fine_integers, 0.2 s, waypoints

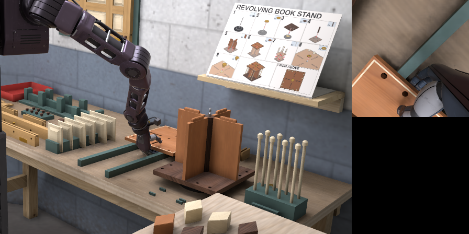R 544 -114 35, 91 17 -38, -37 -7 -93, 27, tips 13 19 104, 18 59 105, 3 59 105, -10 60 102, -23 61 92. Base. Camera -658 -1596 696, 63 73 -27, 77 -64 6
54425,-11361,3501,-15938,13242,-8829,2749,1273,1892,10444,1780,5945,10523,291,5856,10504,-1036,5979,10186,-2292,6149,9168,0,0,0

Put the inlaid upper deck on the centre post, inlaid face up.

54796,-11324,3389,-15866,13187,-8899,2904,1285,1882,10446,1779,5951,10521,391,6256,10504,-1034,5985,10183,-2288,6128,9167,1,-1,0
